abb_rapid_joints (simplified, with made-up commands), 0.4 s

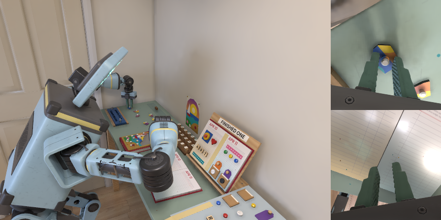R joints 137 55 -97 123 -81 89 -144, 438 -236 82, 0 0 -100, 51 -86 0, 21. L joints 132 68 -106 68 -84 84 -132, 536 587 20, 1 0 -100, 76 -65 0, 21. Torso joints 308. Base. Camera 63 -1037 769, 39 82 -42, 90 -43 1
T_ROB_R: MoveAbsJ [137.0,55.1,-96.9,122.7,-81.4,89.2,-143.8], v10, fine, tool0;
T_ROB_R: g_MoveTo 20.6;
T_ROB_L: MoveAbsJ [132.0,68.3,-105.7,67.8,-84.1,83.8,-131.8], v10, fine, tool0;
T_ROB_L: g_MoveTo 20.9;
Set_torso [308.3];
Set_base [0.0,0.0,0.0];

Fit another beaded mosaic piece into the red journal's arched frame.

T_ROB_L: MoveAbsJ [132.0,68.3,-105.7,67.7,-84.1,83.8,-131.9], v10, fine, tool0;
T_ROB_L: g_MoveTo 7.9;
